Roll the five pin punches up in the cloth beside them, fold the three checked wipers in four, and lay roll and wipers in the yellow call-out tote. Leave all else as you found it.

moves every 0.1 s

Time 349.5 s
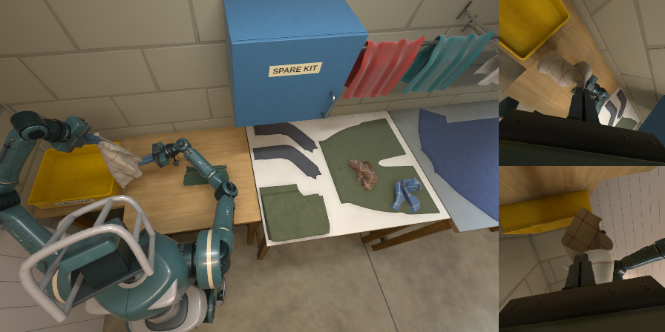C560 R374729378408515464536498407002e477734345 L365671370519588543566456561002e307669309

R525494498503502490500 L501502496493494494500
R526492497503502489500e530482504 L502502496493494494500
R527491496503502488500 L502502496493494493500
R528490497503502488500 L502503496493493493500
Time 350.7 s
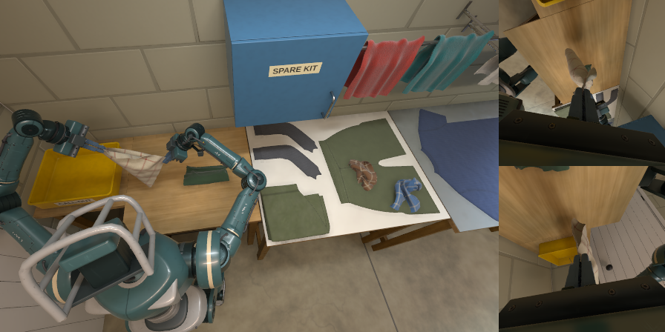C560 R411713372431570481522495403002e506705345 L368677363542589519527468591002e304674309

R521484493504502486500 L502509495491492491500
R520484494504502486500 L502510495491493492500
R518484494503503486500 L502511495492493493500
R516484493503503486500 L502512496492493492500
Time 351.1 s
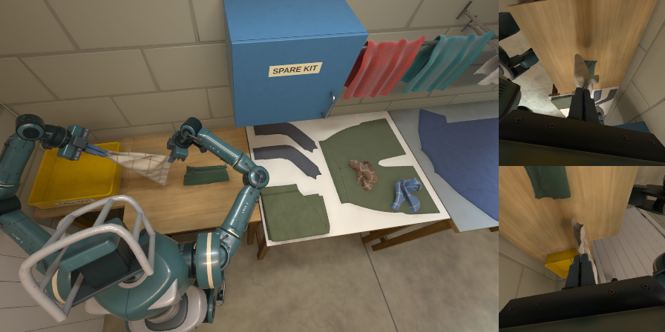C560 R419706369447584487517496402002e508695344 L369682361551585513513478597002e301678307

R515484493503502487500 L502512495492493492500
R513485493503502487500 L502511496493493493500
R512486493503503488500 L502511496493494493500
R510487493503502489500 L502511496493494493500
